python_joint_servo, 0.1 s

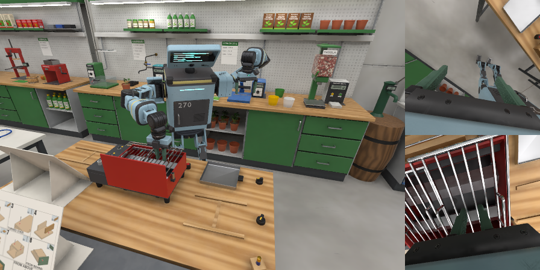R joints 113 30 -104 63 -79 85 62, 606 -259 1038, -1 0 -100, 50 86 0, 25. L joints 8 122 39 122 -47 95 -133, 298 314 1258, 0 0 -100, 0 -100 0, 110. Torso joints 487. Base. Camera 1495 -263 1615, -86 21 -46, 24 97 0
right.servo_j([1.976, 0.522, -1.810, 1.092, -1.378, 1.491, 1.074])
right.gripper.move(0.025)
left.servo_j([0.140, 2.136, 0.678, 2.129, -0.818, 1.657, -2.315])
left.gripper.move(0.110)
torso.move(0.487)
base.move(0.000, 0.000, 0.000)

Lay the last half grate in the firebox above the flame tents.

right.servo_j([1.958, 0.508, -1.811, 1.063, -1.383, 1.479, 1.059])
right.gripper.move(0.000)
left.servo_j([0.140, 2.135, 0.678, 2.130, -0.818, 1.657, -2.314])
